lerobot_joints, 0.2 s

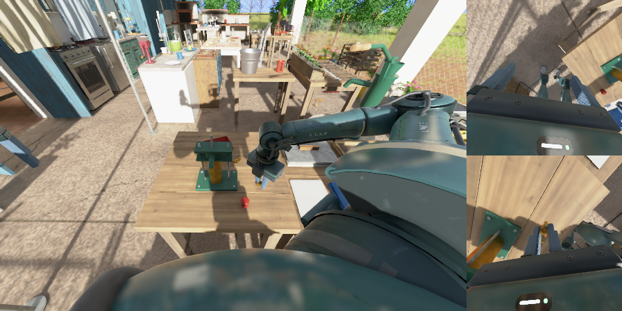R joints 87 82 -106 129 -103 75 130, 316 -324 113, 0 0 -100, -99 -17 0, 16. L joints 110 37 -99 75 104 -97 38, 541 232 329, 0 0 -100, 0 -100 0, 110. Torso joints 416. Base. Head -35 43. Camera 97 -48 569, 59 -42 -69, -58 -82 0
{"right_j1.pos": 86.8, "right_j2.pos": 81.6, "right_j3.pos": -106.4, "right_j4.pos": 129.5, "right_j5.pos": -103.1, "right_j6.pos": 75.0, "right_j7.pos": 129.9, "right_grip.pos": 14, "left_j1.pos": 109.6, "left_j2.pos": 37.1, "left_j3.pos": -98.6, "left_j4.pos": 75.5, "left_j5.pos": 104.3, "left_j6.pos": -97.1, "left_j7.pos": 38.1, "left_grip.pos": 100, "t1.pos": 416.3, "forward.pos": 0.0, "left.pos": 0.0, "turn_left.pos": 0.0, "pan.pos": -35.2, "tilt.pos": 43.4}

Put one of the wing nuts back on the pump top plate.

{"right_j1.pos": 91.3, "right_j2.pos": 77.6, "right_j3.pos": -100.8, "right_j4.pos": 125.9, "right_j5.pos": -94.9, "right_j6.pos": 81.9, "right_j7.pos": 129.4, "right_grip.pos": 0, "left_j1.pos": 109.6, "left_j2.pos": 37.1, "left_j3.pos": -98.6, "left_j4.pos": 75.5, "left_j5.pos": 104.3, "left_j6.pos": -97.1, "left_j7.pos": 38.1, "left_grip.pos": 100, "t1.pos": 416.3, "forward.pos": -0.1, "left.pos": 0.0, "turn_left.pos": 0.0, "pan.pos": -35.2, "tilt.pos": 43.4}
